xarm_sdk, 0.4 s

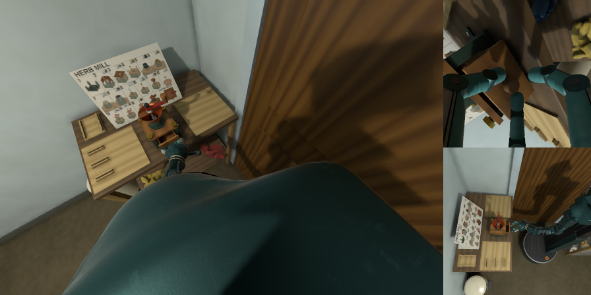R 489 -15 845, 73 3 -68, -38 85 -37, 33, tips 0 -25 152, 21 12 152, -21 12 153. Base. Camera 83 -34 1502, 38 -25 -89, -55 -84 0
arm.set_servo_cartesian([489.1, -15.4, 845.0, -151.6, 39.1, -137.4])
arm.set_gripper_position(188)
arm.move_thumb(0.0, -25.0, 152.1)
arm.move_index(21.3, 12.3, 152.4)
arm.move_middle(-21.2, 12.2, 152.6)
base.move(0.0, 0.0, 0.0)

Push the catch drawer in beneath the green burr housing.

arm.set_servo_cartesian([495.7, -14.9, 843.5, -151.6, 39.1, -137.3])
arm.set_gripper_position(186)
arm.move_index(21.4, 12.2, 152.3)
arm.move_middle(-21.1, 12.0, 152.5)
